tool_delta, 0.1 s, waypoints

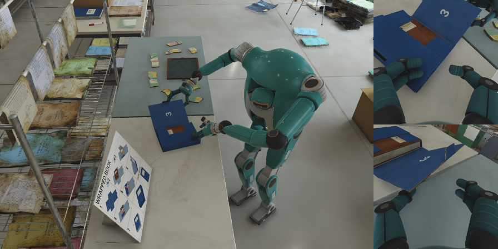R -79 1232 1676, -59 47 -65, -79 -21 57, 80, tips 0 -49 145, 12 48 147, -12 48 147. L 52 1224 1410, -60 57 56, 59 -15 79, 47, tips 0 33 129, 12 -31 130, -12 -31 131. Base. Camera 1277, 0 64 77, 100 1 0

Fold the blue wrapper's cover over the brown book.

R513467514500500500499t500500500i500500500m500500500 L495498504500500498505t500500501i500500500m500492503
